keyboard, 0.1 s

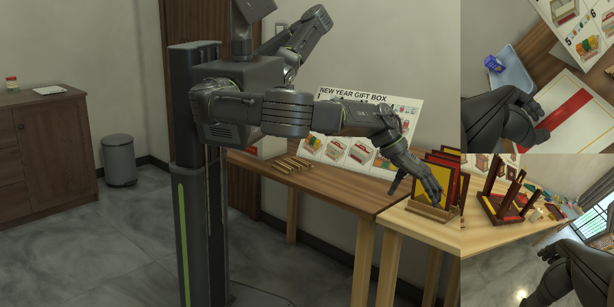R 425 461 926, 0 100 0, 87 0 -49, 81, tips 13 -10 103, 18 89 104, 3 90 105, -11 90 102, -24 88 86. L 106 457 1717, -27 94 -21, -70 -34 -63, 20, tips 12 -23 105, 19 -55 106, 6 -55 105, -9 -35 48, -18 -35 44. Base. Camera 1386, -1 35 94, 100 2 0

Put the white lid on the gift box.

L> d2 r22 s2 z7 thumb 0 5 0 index 0 -5 -1 middle 0 -5 -1 ring 0 0 2 little 0 0 1
